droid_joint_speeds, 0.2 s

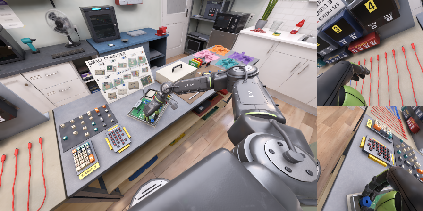R joints 87 54 -110 100 -62 44 121, 430 -171 37, -1 0 -100, 5 100 0, 13, tips 15 29 124, 25 57 126, 7 57 125, -10 43 56, -22 42 51. L joints -11 67 40 129 55 -104 48, 350 470 219, 0 0 -100, -82 -57 1, 96, tips 15 12 123, 21 -106 124, 4 -106 125, -13 -107 122, -28 -104 102. Torso joints 463. Base. Head -28 48. Camera 93 -36 570, 59 -32 -74, -47 -88 0

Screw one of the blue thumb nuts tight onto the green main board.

[-0.01, -0.02, 0.01, -0.03, 0.02, 0.04, -0.07, 1.00, -0.013, -0.061, 0.015, 0.008, 0.036, 0.013, 0.004, 0.033, 0.015, 0.000, 0.000, 0.000, 0.000, 0.000, 0.000, 0.00, 0.00, 0.00, 0.00, 0.00, 0.00, 0.00, 0.00, 0.000, 0.000, 0.000, 0.000, 0.000, 0.000, 0.000, 0.000, 0.000, 0.000, 0.000, 0.000, 0.000, 0.000, 0.000, 0.000, 0.000, 0.000, 0.00, 0.00, 0.00]
